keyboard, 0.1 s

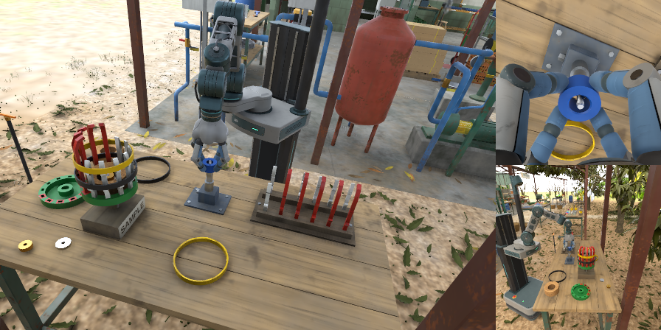R -66 552 809, 0 100 0, 80 0 -60, 39, tips 0 -28 157, 30 0 157, 0 30 157, -29 0 157. Base. Camera 714, 6 56 83, 99 -10 0

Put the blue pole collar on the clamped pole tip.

> f9 x15
